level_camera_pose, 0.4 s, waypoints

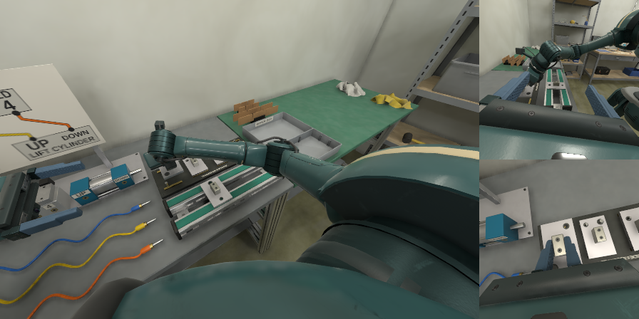R -260 423 438, -34 78 53, 83 -2 56, 22. L -336 278 210, 88 7 47, 46 14 -88, 110. Base. Camera 1392, 0 69 73, 100 0 0
R435606359466578553583498556022 L416569303588507547546514412110 B500500500

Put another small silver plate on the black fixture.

R430615360465577553583499556013 L416569302
